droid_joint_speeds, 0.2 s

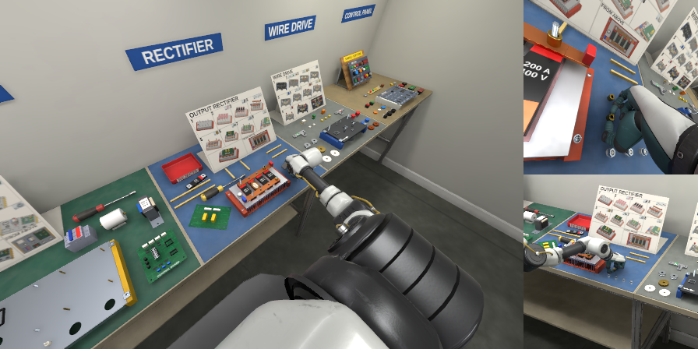R joints 8 40 70 34 -44 10, 457 -568 -3, 3 -1 -100, 94 -33 3, 7, tips 17 31 107, 18 61 108, 7 45 62, -10 42 56, -22 41 51. Torso joints 447. Base. Head -39 48. Camera 52 -56 698, 52 -42 -75, -63 -77 0

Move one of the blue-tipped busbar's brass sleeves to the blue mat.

[0.00, 0.00, 0.01, 0.00, 0.00, 0.00, 0.84, 0.000, -0.010, 0.001, -0.003, 0.012, -0.003, 0.000, -0.003, 0.023, 0.003, -0.011, 0.021, 0.003, -0.013, 0.021, 0.000, 0.000, 0.000, 0.00, 0.00, 0.00]
